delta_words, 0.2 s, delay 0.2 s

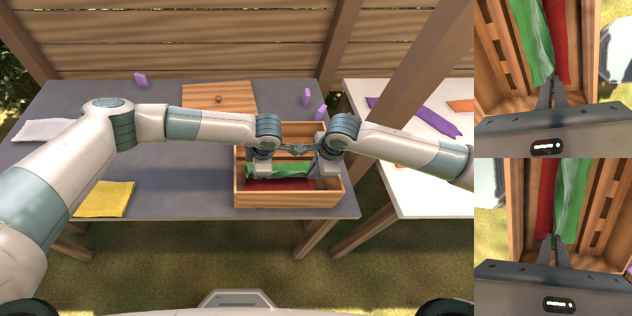R 250 673 415, 0 99 16, 0 -16 99, 10. L 68 673 414, -1 99 16, 0 16 -99, 7. Base. Head 0 54. Camera 755, 0 81 58, 100 0 0

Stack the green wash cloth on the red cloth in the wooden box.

R down 28 near 17 tipaway 2 close 4 L down 28 near 18 tipaway 2 close 2 B500500500 E499500
